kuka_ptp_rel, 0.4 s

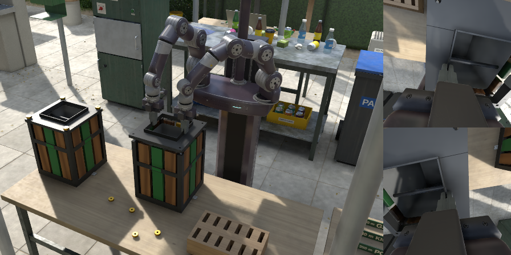R joints 14 12 35 103 -1 31 -14, 393 -273 398, 0 -1 -100, 0 -100 1, 3. L joints -41 23 39 72 0 46 41, 393 -100 400, -1 0 -100, 0 -100 0, 3. Torso joints 774. Base. Camera 1749 567 1323, -78 -36 -51, -43 90 2

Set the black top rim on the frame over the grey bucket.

R: PTP_REL {A1 -0.12, A2 0.61, A3 0.49, A4 -0.11, A5 0.01, A6 -0.99, A7 0.11}
R: GRIP(0.0)
L: PTP_REL {A1 0.08, A2 0.52, A3 0.22, A4 -0.19, A5 -0.01, A6 -0.55, A7 -0.07}
L: GRIP(0.3)
